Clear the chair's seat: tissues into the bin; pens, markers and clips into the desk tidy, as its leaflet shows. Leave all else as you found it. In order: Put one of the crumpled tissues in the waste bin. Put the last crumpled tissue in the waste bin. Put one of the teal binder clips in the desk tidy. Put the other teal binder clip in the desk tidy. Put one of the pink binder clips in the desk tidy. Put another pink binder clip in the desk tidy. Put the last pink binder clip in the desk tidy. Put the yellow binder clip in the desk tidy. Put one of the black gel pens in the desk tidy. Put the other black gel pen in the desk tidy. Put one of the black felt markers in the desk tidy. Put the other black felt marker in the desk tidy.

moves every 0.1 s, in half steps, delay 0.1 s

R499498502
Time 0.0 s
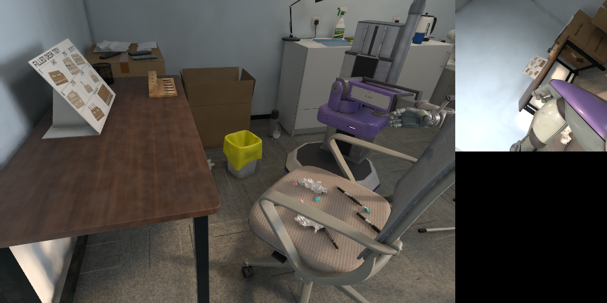C532 R659595462444489418418500557093t515490622i521603619m504605623r487605619l472601598e703607511

E491500
E470500
E438499
E406499
E379498
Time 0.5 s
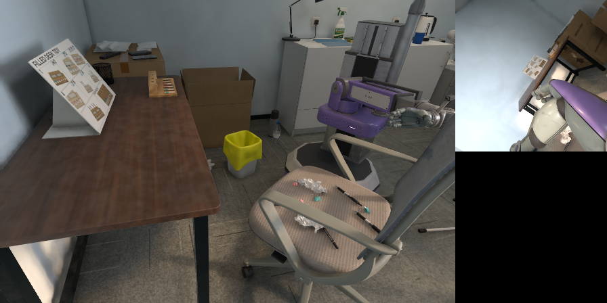C532 R659595462444489418418500557093t515490622i521603619m504605623r487605619l472601598e703607512

E361498
E355498
E360499
E378499
E407499
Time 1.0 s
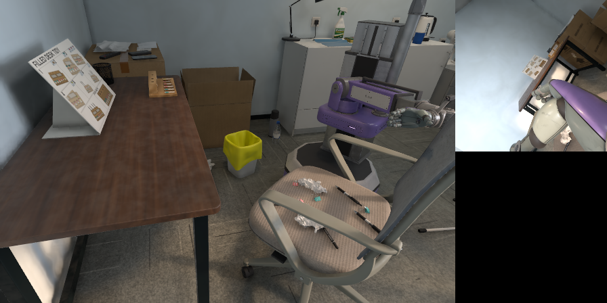C532 R659595462444489418418500557093t515490622i521603619m504605623r487605619l472601598e703607512

E442499
hold
hold
hold
hold
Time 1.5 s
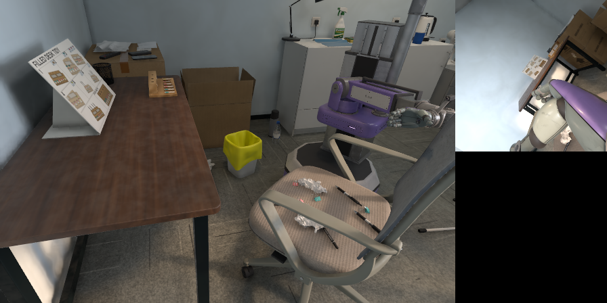C532 R659595462444489418418500557093t515490622i521603619m504605623r487605619l472601598e703607512

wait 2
R491492495505496505500t500501500i500499500m500499500r500499500l500499500
R481486489513490510500t500504500i500496501m500496500r500496500l500497502
R475480488516486514500t500508500i500493502m500492500r500492500l500495503
R475478488520484517500t500510500i500491503m500490500r500490500l500493504
R475478490521484519500t500510500m500490500r500490500l500493503
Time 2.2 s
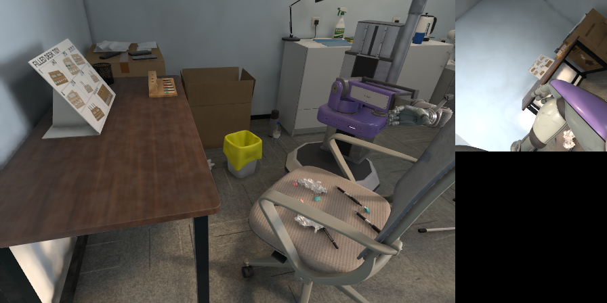C532 R656593460450492414414490551091t515495622i521599620m504601623r488601620l472599600e698606513

R477478491519484521500t500504500i500494501m500495500r500496500l500497501
R479482489519484521500t500503500i500498500m500497500r500497500l500498501
R484486488521484521500t500503500i500498500m500498500
R484488486521486523500t500511500i500495501m500496500
R486492484521486523500t500501500i500499501m500499500
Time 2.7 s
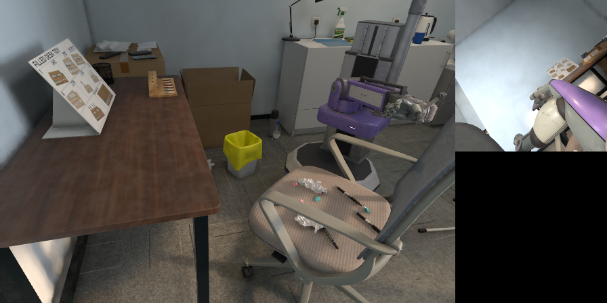C532 R650588456464502407412465534072t515504622i521591622m504591623r488591620l472592603e688604518

R488496482521488523500t500498500i500501500
R488498482521488525500t500495500
R489502480521488525500m500501500
R491504480521488523500
R493506481521488523500
